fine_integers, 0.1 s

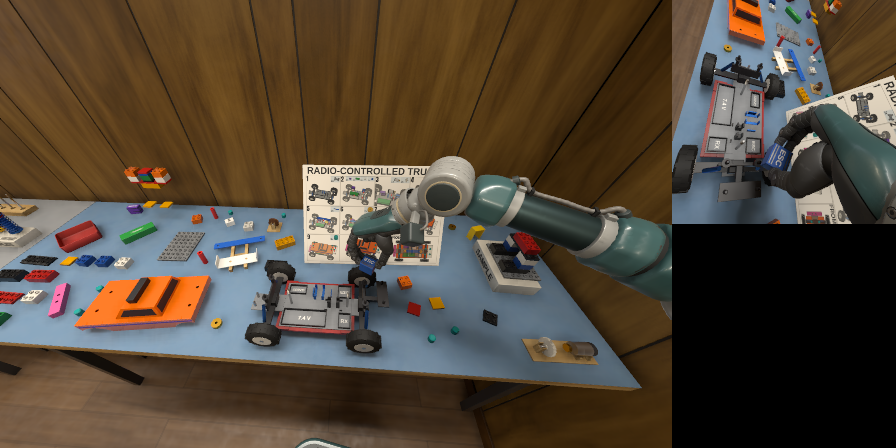R 445 10 1013, -8 -4 -100, 30 95 -7, 25, tips 14 25 124, 23 66 125, 6 65 125, -10 43 56, -22 42 51. Base. Camera 135 14 1394, 72 16 -67, 21 -98 0
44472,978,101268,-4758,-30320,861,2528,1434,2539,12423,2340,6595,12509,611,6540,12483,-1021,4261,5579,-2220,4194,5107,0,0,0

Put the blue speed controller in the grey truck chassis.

44541,2687,100655,-2155,-30561,1001,1043,1476,4165,12016,2253,5854,12316,574,5562,12065,-1029,4278,5544,-2165,4157,5107,0,0,0
